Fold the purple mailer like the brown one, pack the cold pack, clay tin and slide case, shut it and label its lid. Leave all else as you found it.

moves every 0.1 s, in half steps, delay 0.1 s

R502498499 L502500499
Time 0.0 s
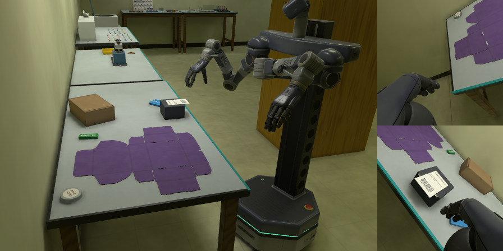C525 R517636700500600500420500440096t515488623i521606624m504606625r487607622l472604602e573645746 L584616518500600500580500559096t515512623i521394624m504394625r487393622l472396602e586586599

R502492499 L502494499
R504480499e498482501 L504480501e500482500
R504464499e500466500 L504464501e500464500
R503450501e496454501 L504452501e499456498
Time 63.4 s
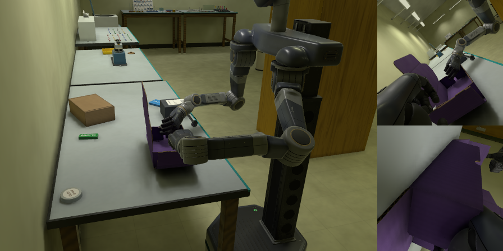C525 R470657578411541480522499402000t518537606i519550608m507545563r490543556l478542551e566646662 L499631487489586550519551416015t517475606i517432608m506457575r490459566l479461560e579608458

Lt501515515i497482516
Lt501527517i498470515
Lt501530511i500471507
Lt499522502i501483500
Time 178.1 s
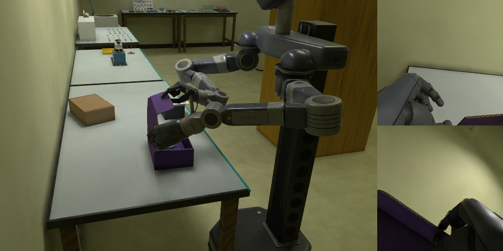C525 R479608558411542480459409491000t515543621i517561625m507545563r490543556l478542551e500602640 L477622495465567566588500547014t515474625i516433625m506456575r490460566l479461559e591578447

R528464550495496460500t500487503i499508501m500499504r500497504l500499503e533556540
R491492573481494456500t500489502i499504500m500499508r500498506l501498506e549544599
R469510589472492455500i499500500m500500506e579540638
R461518596467492454500t500497501m500500503l500500503e609538646
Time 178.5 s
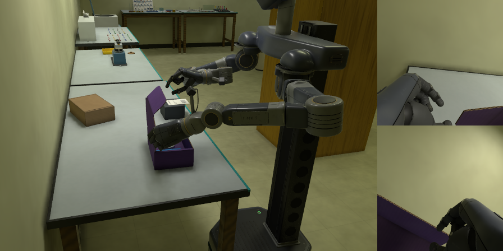C525 R485601567429566475434426493011t515530623i516569625m507544568r490540560l478540554e507612650 L477622495465567566588500547014t515474625i516433625m506456575r490460566l479461559e591578447

R461520596467492452500m500500502r500500502l500500502e627532630
R462522591467492452500m500500502r500500502l500500502e629522604
R450532576467492454500t500499500r500500502e606514569
R437544562469494458500m500500502r500500502e575508540
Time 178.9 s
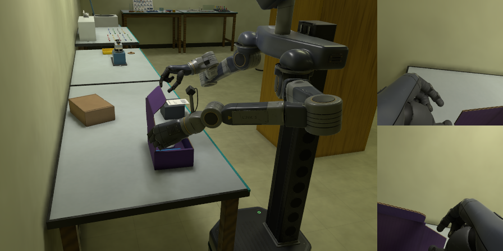C525 R477606586457577453412453503014t515527624i515568625m507543572r490540564l478540558e533619677 L477622496465567566588500547014t515474625i516433625m506456575r490460566l479461559e591578447

R430552556471494459500e546502524
R431552551471492459500
R426548532472492461500
R427542508476494466500
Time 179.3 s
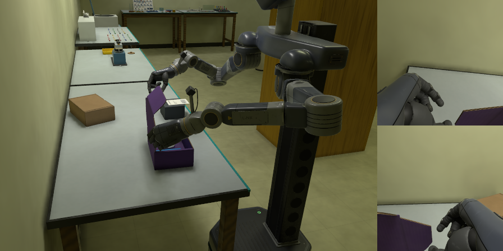C525 R463616598484574434402484506014t515526624i515568625m507543574r490540566l478540559e545620683 L477622495465567566588500547014t515474625i516433625m506456575r490460566l479461559e591578447

R454526497487498479500
hold
hold
hold
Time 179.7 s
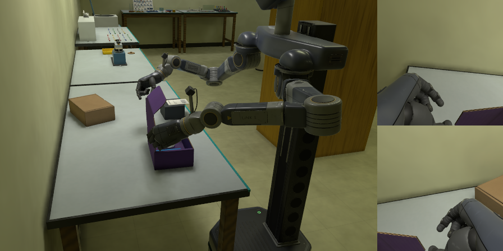C525 R453622599497567426400501504014t515526624i515568625m507543574r490540566l478540559e539619681 L476622495465567566588500547014t515474625i516433625m506456575r490460566l479461559e591578447

R503500501
hold
R501500491 L499500509
R506500475499498503500 L496500525499500503500
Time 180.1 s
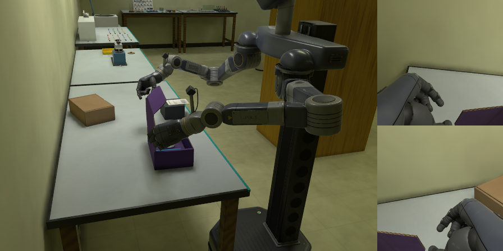C525 R454622599497567426400500504014t515526624i515568625m507543574r490540566l478540559e539619681 L477622496465567566588500547014t515474625i516433625m506456575r490460566l479461559e591578447

R509498463t500505500i500495500 L493498536t500494500i500503501
R510498461e482496491 L492498539
R512500460i500495500 L493498541i500504500
R512500462 L492498539t500496499i500505499m500500499r500500499
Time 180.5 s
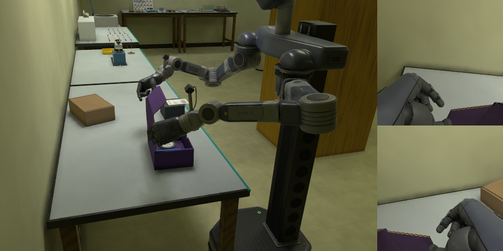C525 R454622593497566425400499503011t515528624i515565625m507543574r490540566l478540559e537620679 L475622501465567565588501547011t515471625i516434626m506456575r490460566l479461559e587577447

R511498471t500506498i501494498m500500498r500500498l500500499 L495498529t501492498i501509498m500500497r500500498l500499499
R506498487t500504500i501495500m499500500r500500501l500499500 L498500513t500496500i500505500m500501500r500501500l500500501
Rr500500501 Li500503501m500500501r500500501l500500501
Rt500501501r500500501 L503498501t499499501i500502501
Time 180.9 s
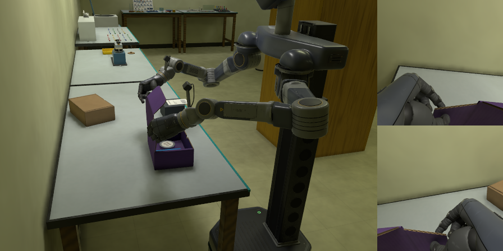C525 R456622586497567425400499504002t515534623i516558624m507543573r490540565l478539559e534620677 L474622508465567565588501547000t516463623i516443625m506456573r490460565l479461559e583581447

Rt500503500i500496500 Lt500497500i501505500
Rt500504500i500495500 Lt500495500i501506500
Rt500504500i500495500 Lt500495500i501505500
Rt500504500i501496500 Lt500498499i500503499
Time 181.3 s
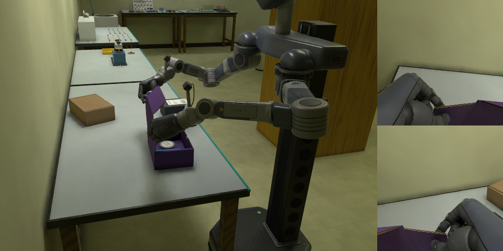C525 R456622586497566425400499503000t515537624i516555626m506543574r490540566l478539559e534620677 L474622508465567565588501547000t515462625i517446626m506456574r490460566l478461560e583581447

Rt500501499i500498499 Lt500493497i501508496m500500498r500500498l501500498
Rt500506498i501493497m500500499r500500499l501501499 Lt501487495i502511495m500500497r500500497
Rt501510496i502488495m501500497r500500497l501501497 Lt502484494i502509495m500500497l501500497
Rt502515495i502490495 Lt502485495m500500497r500500497l501500497
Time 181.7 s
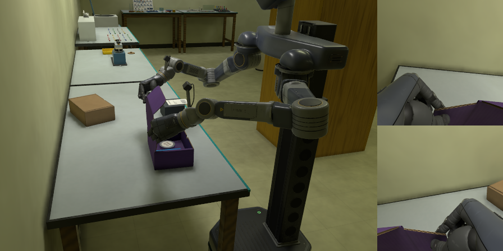C525 R456622586497566425400499504000t515537624i517551626m506543574r490540566l478539559e534620677 L474622508465567565588501547000t515463625i517450625m506456573r490460565l479461558e583581447

R511500501501510502500i502492496m500500497r500500497l501500497 L510500505500492500500t502485495i501508496m500500497r500500497
R525500504500526500500t501514495i501493496m500500497r500500497 L526502508500476500500t501488496i501511496m500500497r500500497l501500497
R539502503498536501500m500500497l500500498 L538504512503464501500
R545504501496538501500t502515495m500500497r500500497l500500498 L540506518503460503500t502490496i502513495m500500497r500500497l500500498e503590514
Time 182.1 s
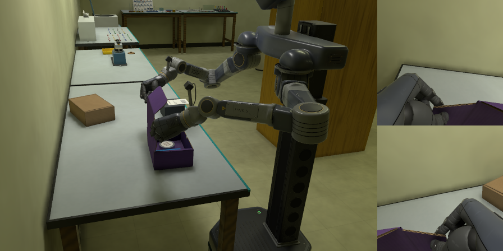C525 R458622587490567426401499512000t515537624i517550625m506543570r490540562l479539555e536622676 L476623509460567563585501553000t515459624i516447625m506456569r491460561l480461555e585587447

R546506497494536502500t503512496i502489496m500500497l500500498 L538508523504460505500e491582518
R546508493492534503500t503510497i502488495m500500497r500501497l500501498 L536508530506464504500m500500497r499499497l500499498
R548510486491532503500e524548458 L536510536508468506500
R550512479489528504500t504507498m500501497r500501498l500501498 L536512543508472510500t504491497m500500497l500499499
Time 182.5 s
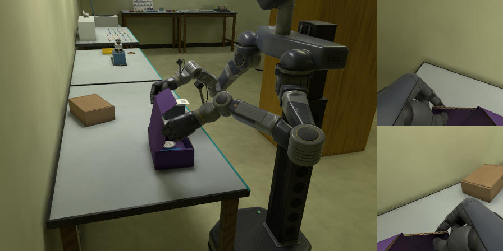C525 R466624587468563429408499540000t513542623i516554626m506543566r490540559l479540553e542634670 L483624512441564550565501576000t513459623i516446626m506456566r491460558l479461553e584605451

R547514469487524505500 L530514549508476512500
R540516463486520507500 L522516552511480513500m500499498r500499499l500499499
R538520462486516509500m500501499r499501499l500501499e543538452 L518520551511484513500e467558545
R536524464486514509500e545528464 L517524549509486514500e472548541
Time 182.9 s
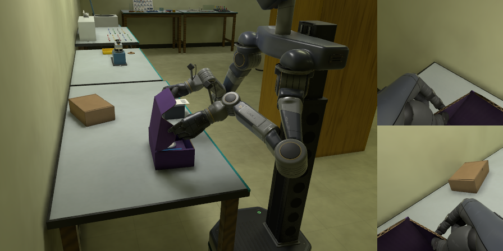C525 R474625583453556432417499556000t515540624i516554625m506544563r490541557l478541551e550644659 L488625518428556541550501587000t515460624i516446626m506456563r490459557l479460552e578620459

R532528470489508506500 L517528543506492511500r500499499l500499499
R530534481t499510496r500502499 L519534531
R526540489 L520542523t498490497r500498499
R521542495 L518544517
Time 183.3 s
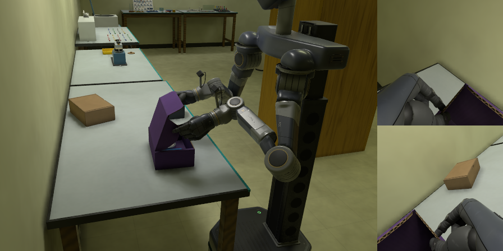C525 R481629579441546433425499566000t518538624i516556626m506545563r490542556l478542551e558648656 L493629525418546535540501592000t518461624i516443626m506455563r490458556l478458551e576628466

R520544495501492496500 L517544513501508496500
R518546498502490495500 L516546509500510494500e537502496
R515546499502488495500 L513546506500510494500t501487496e541502496
R511546501504488494500 L510544505500510494500e530492490
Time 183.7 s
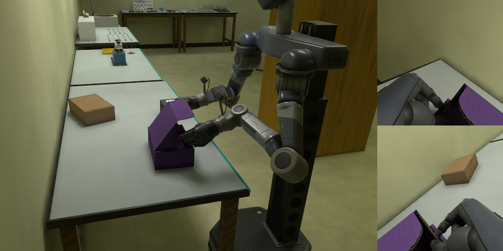C525 R485636580443546432423499564000t515536624i516556626m506545563r490543556l478542550e559643665 L497637527419546536541501591000t515463625i516443626m506455563r490457556l478458550e582629465

R509540501 L508536506500510494500e514488487
Rt502514496 L504522505e506492492
hold
hold
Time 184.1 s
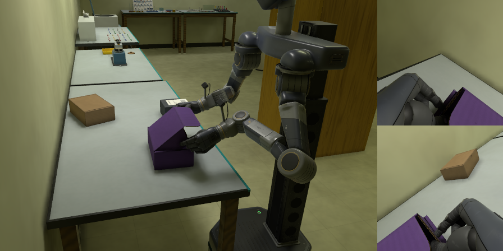C525 R487642581446547431421499562000t515535624i516556626m506545563r490543556l478542550e560639670 L499643526421548539544501590000t514464625i516443626m506455563r490457556l478458550e587628464

hold
R505508496t501508498i501492498 Lt502487496i503515495
R509506497t500500499i500499500 Lt501489496i502513495
R512504498t500498500i500501500 Lt501490497i502512496
R513502502503494497500t500497500i500502499 Ll500500501
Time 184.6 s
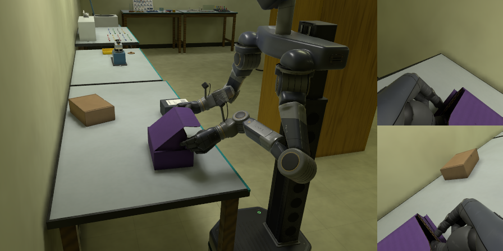C525 R488642581446548431421500561002t515535625i516557626m506545563r490543556l478542550e560639671 L499643526421548539544501590000t514464625i516443626m506455563r490457556l478458550e587628464

R525498511508488493500t500496500i500502499 Lt502491498i502510497m500500501r500501501
R533490522518482490500t500493500i499507499m500500502r500499502l500499501
R524480534526478485500t500495500i499508499m500498506r500496504l501498505 Lm500500502r500501501l501501501
R510472541532476483500i499506500m500499504r500499505l500499504 Lr500500501l501501501
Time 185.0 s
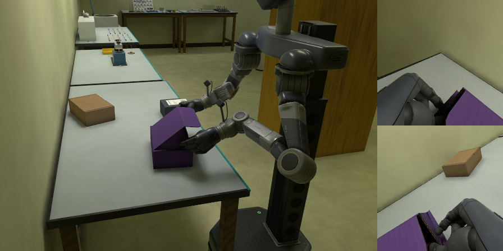C525 R491642582452552430418500557007t515531624i516561626m506545563r490543556l478542550e559634676 L499643527422548539545500589000t515464625i516444626m506455563r490457556l478458551e587628464

R500468542536474481500i500502500m500499507r500499503l501498504e447424543 Lt500493498
R494462538540472482500t500498500i500501500r500501504l500499504e428412537 Li501510497m500501501r500500501l500500501
R483444512540466488500m500500505l501499504e400404515
R473428484539462495500r500501503l500501503e379398493
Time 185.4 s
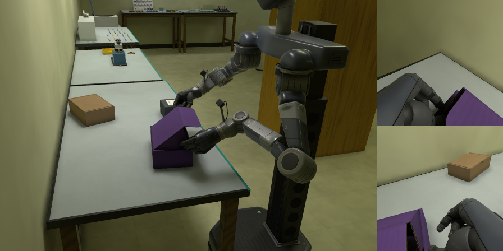C525 R494636592475577441407499538014t515527624i515568625m507543571r490541561l478539556e548618686 L499643527422549540545500589000t515463625i517443626m506455565r490458557l478459552e587628463

R477430464535462498500t500492500i500507500m500500502r500500502l501500502e383402473
R491446455532464500500t500498500i500501500l500500501e403414464 Li501509497
R506470449525468500500t500491500i500508500r500499501e422434453
R518488447522474501500t500497500i500505500r500499501e432452445
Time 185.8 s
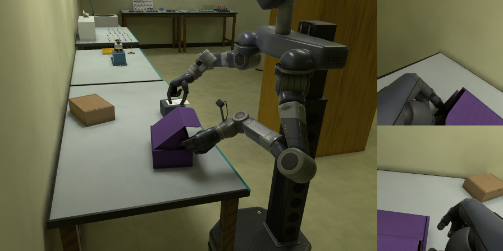C525 R490622587492591460401495509021t515522624i515572625m507543574r490541565l479539559e524597681 L499643527422549540546500589000t515464625i516444626m506456565r490458558l478459553e587628463

R522496446522478501500t500491500i500509500e435460434
R522500446521478499500t500497500i500503500e442462429
R523500443519478500500t500492500i500507500
R524500445519478500500t501486500i500513500
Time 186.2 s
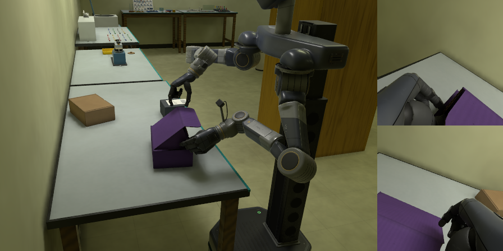C525 R493621575498597475401496490032t514515625i515579625m507543574r490540566l478539559e509587667 L499643527422549540546500589000t515464625i516444626m506456565r490458558l478459553e587627463

R519510456515484499500t501479500i500521500
R513526470t501479498i501517499 Lt500494498m500500501r500500501l501500501
R510536480t500486498i500513498 L505500502t500497499i501504499
R509536482e493514479 L508498504t500501500i500499500m500500499r500500499l500500499
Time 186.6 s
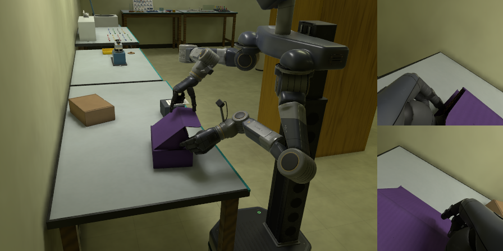C525 R497624566501599485402498478062t515495625i515600625m507543574r490540566l478539559e502584655 L499643527422549540546500589000t515464625i516444626m506456566r490458558l478459553e587628463

R506526487t500497499 L508498504t500502500i500498500m500500499r500500499l499500499
R504510494t500499500 Lt500503500i500498500
Lt500504500i499497499
Lt500509500i499491499m500500502r500500502l501501502
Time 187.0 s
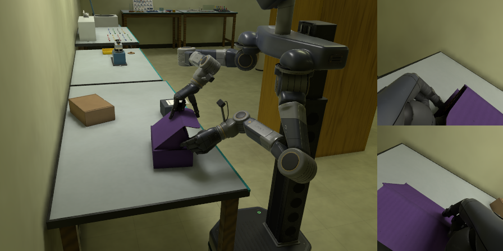C525 R498630563501599485402498478072t515487623i515604624m507543574r490540566l478539559e501586651 L500643527423549540546500589002t515466625i516441627m507456565r490458558l478459552e587627463

Rt500501500 Lt500506500i499491499m500501505r500500503l501502503
Li500494500m500500504r499500504l501501502
Rt500502500 Li500499500m500499504r499500503l500500502
L501498502i500501500m500499503l500500502
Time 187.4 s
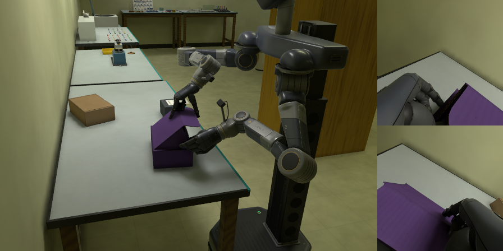C525 R498629563501599485402498478072t515487623i515604624m507543574r490540566l478539559e501586651 L500643527423549540546500589013t515473625i515432625m507457569r490458561l478461555e587627463

Ri501502499 Lr500500502
Lm500500502r500500502l501500502
Rt500500501i501503499
Lm500500502r500501501l501500502
Lr500501501l500500502
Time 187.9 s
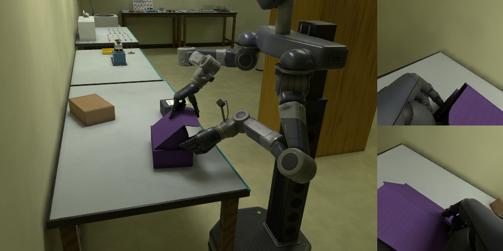C525 R498629563501599485402498478071t515488623i516604624m507543574r490540566l478539559e501586651 L500643528423549540546500589014t515473625i515433626m507456573r490458564l479461558e587628463

Rt500501500i500502499 L504500501
Ri499501500 L507498502r500501501
L520492502497506497500
L537488498492514488500
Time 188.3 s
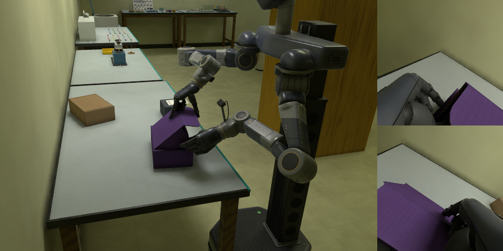C525 R498629563501599485402498478072t515488623i516605624m507543574r490540566l478539559e501586651 L500643528423549540546500589014t515473625i515433626m507456574r490459565l478461559e587627463

L540482486487520479500
Rm499500501 L531474474482524472500e505410447
L522468465476526468500
L516464461474526467500t500499500i500501500
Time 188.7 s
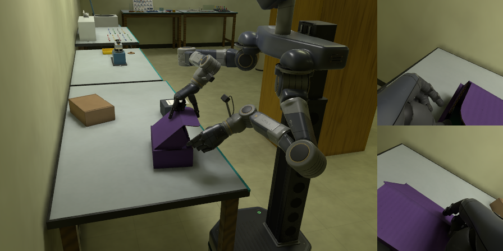C525 R498629563501599485402498478072t515488623i515606623m506543574r490540566l478539559e501586651 L508640524436563545558500582014t515473625i515433626m507456574r490459566l478461559e589614455

L497464467469532466500
L473466477463544466500i500501500
Rm501500500 L454468484459552467500e446338502
L449466486458552470500i500501500e446374514
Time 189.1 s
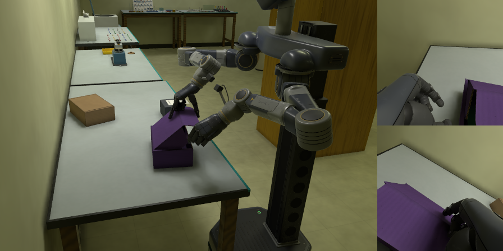C525 R498629563501599485402498478072t515488623i515606623m506543574r490540566l478539559e501586651 L508633517466586538577502564012t515472625i515434626m507456574r490459566l478461559e585584447

L447472493461556479500e456436515
L448486503469564490500t500499500i500501500e467500507
L446496508473570496500e468514505
L444500509474570498500i500501500
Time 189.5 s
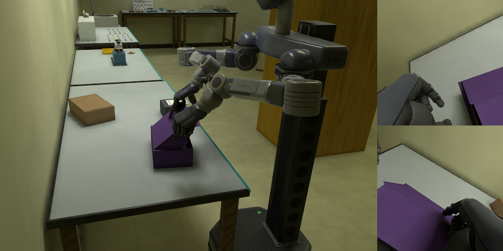C525 R498629563501599485402498478072t515488623i515606623m507543574r490540566l478539559e501586651 L497628515493598520597502524012t515472625i515435626m507456574r490459566l478461559e575568450

L444500509475570500500
L445500513477572501500t500499500i500501500
Rm499501500 L446504523484572501500
L445510538492574501500i500501500
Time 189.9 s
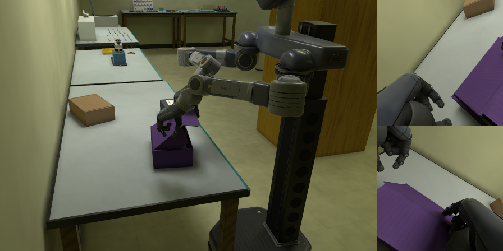C525 R498629563501599485402498478072t515488623i515606623m507543574r490540566l478539559e501586651 L484628516500600504596501471010t515471625i516435626m507456574r490459566l478461559e566569453

Rt500502500 L445514549496576501500
Rt500501500 L445514550499576503500t500499500e422560544
Rm500500501 L445514550501574502500e413550562
Rt499499500 L444514551501574502500i500501500e408538578
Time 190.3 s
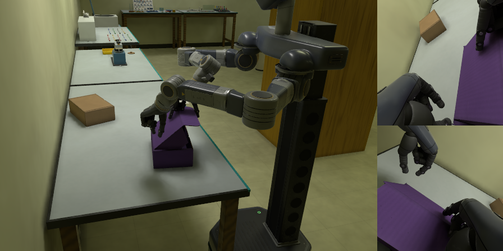C525 R498629563501599485402498478072t516489622i515606623m506544574r490540566l478539559e501586651 L472631526501600500566499425009t515470625i516436626m507456574r490459566l478461559e550581460

Rm500499501 L454522556499560503500
L468532562499536503500t500499500
Rm501499501 L480538564499518503500
Rm501500500 L482540565501512502500
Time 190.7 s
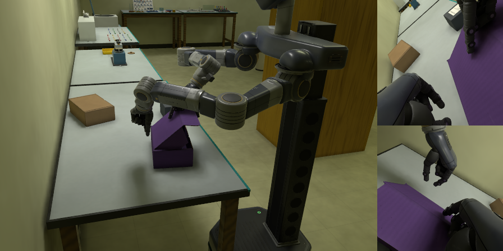C525 R498629563501599485402498478073t515487622i515606623m506543575r490540566l478539559e501586651 L462636539501600500528500404008t515469625i516437626m507456574r490459566l478461559e533588476

Rt500501500 L487530547501508502500
L494514521
Rt501501500 Le497494503
hold
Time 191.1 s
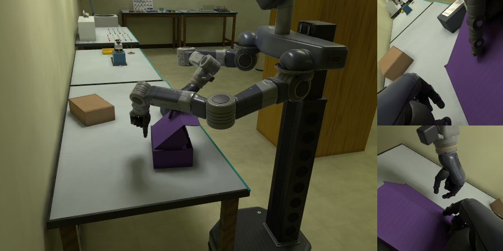C525 R498629563501599485402498478072t515488622i515606623m507543574r490540566l478539559e501586651 L459643549500600500522500402007t516469625i516437626m507456574r490459566l478461559e528592485

hold
hold
Rm499500500
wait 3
L510512509500506500500
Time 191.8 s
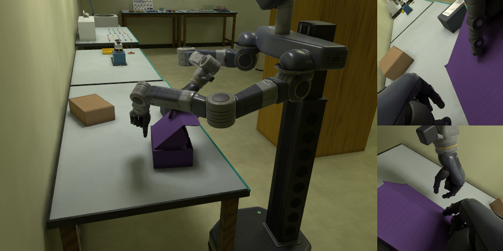C525 R498629563501599485402498478072t516488622i515606623m506543574r490540566l478539559e501586651 L459643549500600500522500402007t516469625i516437626m507456574r490459566l478461559e528591484

L517526518500510500500
L519532519500510500500
Rm501500500 L516530516500508500500
R503506501500508500500 L514528510
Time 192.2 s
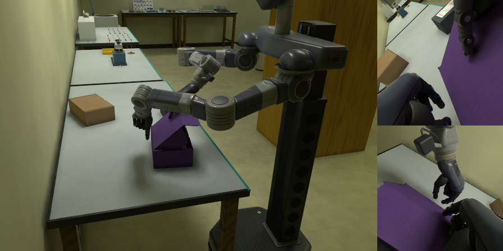C525 R498629563501599485402498478072t516488622i515606623m506543574r490540566l478539559e501586651 L461648551500600500517500401007t516469625i516437626m507456574r490459566l478461559e528594485

R503514501501516502500 L512524504500502500500
R498522501499512509500 L508514499
R489526499497506516500t499500501
R478526499498502518500t500501501m500501503 Li500501500
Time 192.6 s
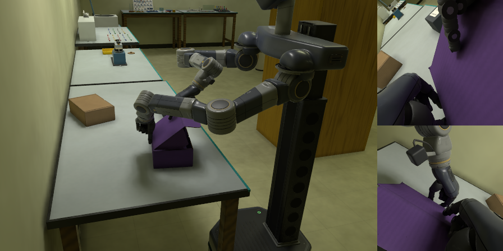C525 R498631563497599485401495485073t515487622i515606623m507543572r490540566l478539559e500587649 L463652553500600500514500401007t515469625i515437626m507456574r490459566l478461559e529597486

R469526496499502515500e500504500
R465524495499502509500t500510503m499501504e502502506 L503502503
R465518495498500507500t500511503m499501504e504504507
R469512496498500507500t500510503m499501502e503502508 Li500501499
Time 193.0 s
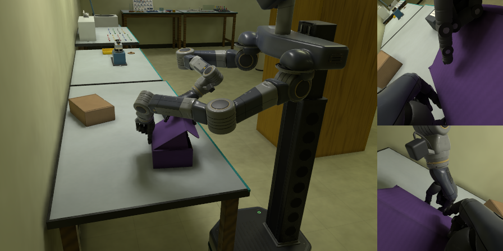C525 R493636562486598484402484486077t515483621i515606623m507543574r490540566l478539559e500588648 L463653553500600500515500401007t515469625i515437626m507456574r490459566l478461559e529597486

R473508496498500507500t500508502
R482506498t500508502 Lt501501499
R491510499t500509502m500499499
R500516500t500508502
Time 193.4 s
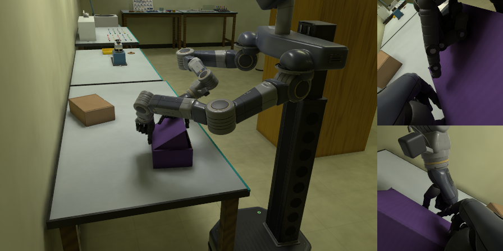C525 R487639561483597483403480486073t515488623i515606623m506544576r490540566l478539559e500589649 L463653553500600500515500401006t515469624i515439625m507456574r490459566l478461559e529597486

R507522502t500506501 Li500499500
R507518502499502498500t500503500m501500499 Lt501495499i501503499m500501499l501500499
R507510502500502494500t500502500 Lt501489498i501509498m500500497r500500497l501500497
R516508503501500491500 Lt501485496i502514496
